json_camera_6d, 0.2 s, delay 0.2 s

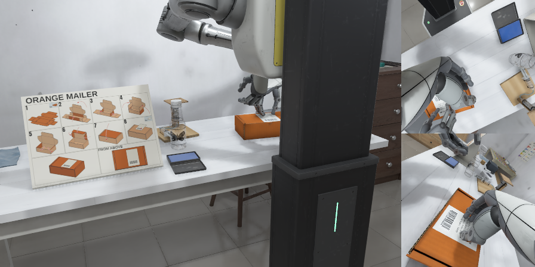R 287 -92 1545, 3 96 28, -98 8 -17, 30, tips 15 28 135, 25 74 136, 7 75 136, -11 75 132. L 157 -150 1383, -45 25 86, -20 -96 17, 21, tips 15 -32 135, 25 -70 136, 7 -69 136, -11 -71 131. Base. Camera 1263, -3 -95 -32
{"right": {"position": [0.287, -0.092, 1.545], "rotation": [0.184, 0.266, -0.946, -0.982, 0.083, -0.168], "gripper": 0.030, "thumb": [0.015, 0.028, 0.135], "index": [0.025, 0.074, 0.136], "middle": [0.007, 0.075, 0.136], "ring": [-0.011, 0.075, 0.132]}, "left": {"position": [0.157, -0.150, 1.383], "rotation": [-0.870, 0.096, -0.483, -0.202, -0.964, 0.173], "gripper": 0.021, "thumb": [0.015, -0.032, 0.135], "index": [0.025, -0.070, 0.136], "middle": [0.007, -0.069, 0.136], "ring": [-0.011, -0.071, 0.131]}, "base": [0.000, 0.000, 0.000]}

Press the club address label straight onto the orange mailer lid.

{"right": {"position": [0.290, -0.094, 1.530], "rotation": [0.185, 0.263, -0.947, -0.982, 0.083, -0.169], "gripper": 0.031, "thumb": [0.015, 0.027, 0.134], "index": [0.025, 0.074, 0.136], "middle": [0.007, 0.075, 0.136], "ring": [-0.011, 0.075, 0.132]}, "left": {"position": [0.147, -0.154, 1.381], "rotation": [-0.865, 0.089, -0.493, -0.199, -0.964, 0.174], "gripper": 0.021, "thumb": [0.015, -0.032, 0.135], "index": [0.025, -0.070, 0.136], "middle": [0.007, -0.070, 0.135], "ring": [-0.011, -0.071, 0.131]}, "base": [0.000, 0.000, 0.000]}
